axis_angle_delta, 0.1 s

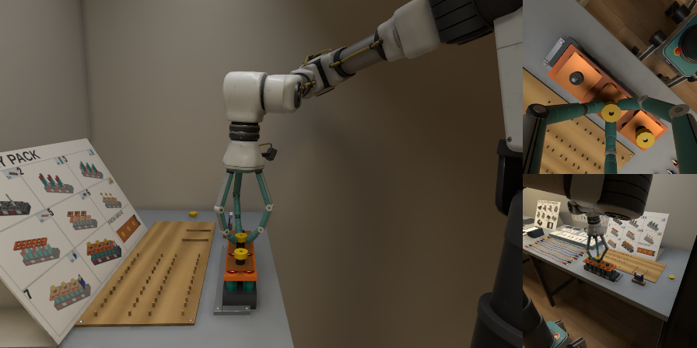R 399 -255 97, 0 0 -100, -20 98 0, 19, tips 0 -14 198, 15 9 198, -13 9 199. Base. Camera 404 304 351, -8 -98 -21, -100 7 5

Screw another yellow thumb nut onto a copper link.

position: -0.1 -0.1 -0.1; rotation: 0.00 0.00 -1.00 40.5; gripper: 0.4; thumb: 0.1 1.1 -0.4; index: -2.1 -1.0 -0.8; middle: 1.8 -1.0 -0.7
base: 0.0 0.0 0.0
